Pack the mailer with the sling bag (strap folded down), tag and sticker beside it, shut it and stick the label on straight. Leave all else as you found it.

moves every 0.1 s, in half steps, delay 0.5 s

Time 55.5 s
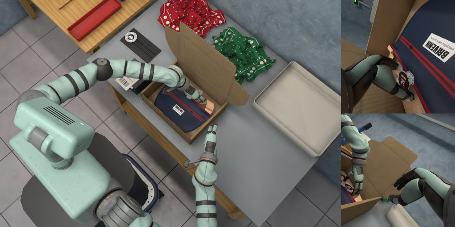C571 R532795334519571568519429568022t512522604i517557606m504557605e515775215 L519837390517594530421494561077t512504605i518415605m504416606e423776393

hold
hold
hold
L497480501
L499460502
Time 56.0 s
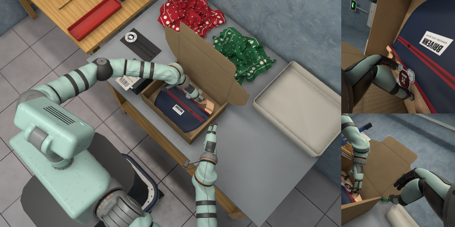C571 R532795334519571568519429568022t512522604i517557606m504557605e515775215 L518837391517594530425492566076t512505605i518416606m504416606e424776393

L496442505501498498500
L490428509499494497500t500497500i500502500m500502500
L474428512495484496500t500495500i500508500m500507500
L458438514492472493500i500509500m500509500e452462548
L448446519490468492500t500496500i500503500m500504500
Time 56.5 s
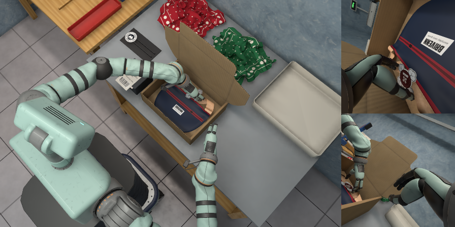C571 R532795334519571568519429568022t512522604i517557606m504557605e515775215 L518836392517594530425492565076t512505605i518416606m504416606e423775394

L445454522490466492500t500496500i500503500m500504500
L446466524490466492500t500498500i500500499m500500499
L448472529490466492500t500494501i500504500m500502500
L448478536490466492500t500498500i500501500
L446484541490466492500t500495500i500502500m500502500
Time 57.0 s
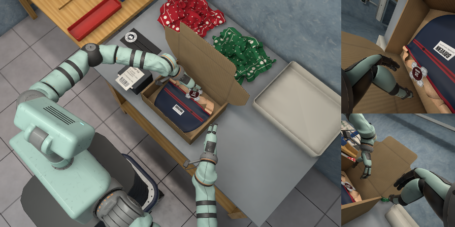C571 R532795334519571568519429568022t512522604i517557606m504557605e515775215 L512817395517594530415498553064t513500605i518424606m504423606e416766404

L446490546492466493500t500501500i501500500m500501500
L447494548492466493500t500498500i500503500m500502500
L447494548490466492500t500502500i500499500m499500500
L447494548492466493500
L447496548492466493500m500499500
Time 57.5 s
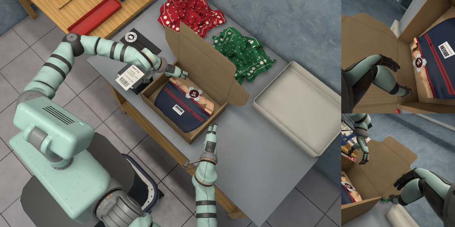C571 R532795334519571568519429568022t512522604i517557606m504557605e515775215 L497809403515595527403510522057t513495605i517426606m504425605e398762413

L445498550492466493500
L440500556492466493500
L438504562493468491500
L434510567493468491500
L430516572492470493500
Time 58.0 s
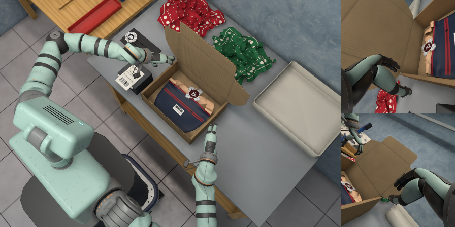C571 R532795334519571568519429568022t512522604i517557606m504557605e515775215 L483808417514596523402518488057t513495605i518426605m503426605e382763416

L429520574493474495500
L431524574495476496500e457490494
L431526574496478494500
L433524575496480494500
L434524573495480496500
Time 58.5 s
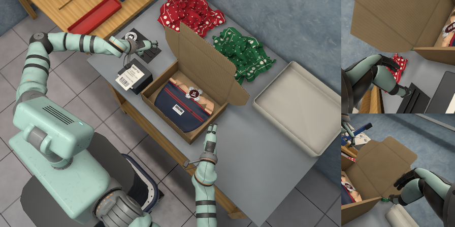C571 R532795334519571568519429568022t512522604i517557606m504557605e515775215 L466810434515597520413523456057t513495605i518426605m504426605e366764416

L436522568495480496500
L450516552499484497500
L471508532499490497500
L486504514
hold
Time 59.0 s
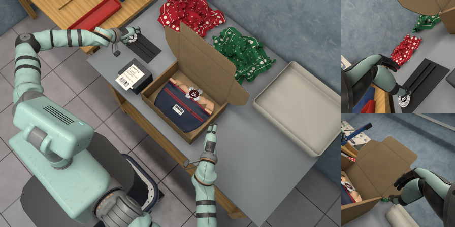C571 R532795334519571568519429568022t512522604i517557606m504557605e515775215 L447817455516597518426524437057t513496605i518426605m504426605e353762414

L499496497
hold
hold
hold
hold
